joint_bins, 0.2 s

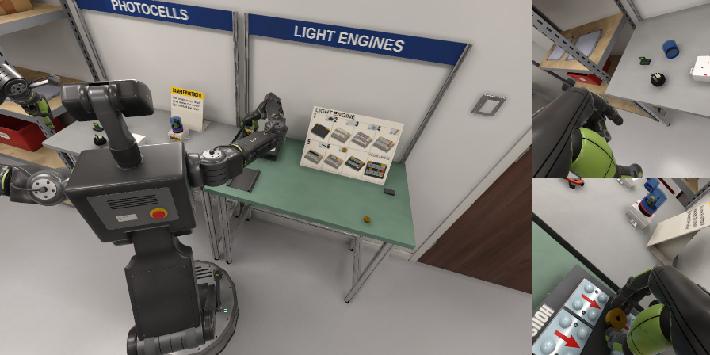R joints 80 56 -79 48 121 -79 -79, 549 -431 82, 0 0 -100, 40 92 0, 23, tips 15 27 124, 23 66 125, 6 66 126, -10 40 66, -21 39 59. L joints 144 74 -104 123 89 -98 63, 380 331 334, -1 0 -100, -95 -32 1, 36, tips 15 -12 124, 15 -82 125, 6 -43 74, -10 -40 66, -22 -39 59. Torso joints 426. Base. Camera -562 -219 870, 68 -20 -70, -23 -97 5

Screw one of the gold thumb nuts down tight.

126 132 129 136 127 134 136 57 128 129 128 128 130 128 128 128 128 128 128 128 128 128 128 129 128 128 129 128 127 128 96 128 128 128 128 128 128 128 128 128 128 128 128 128 128 128 128 128 128 128
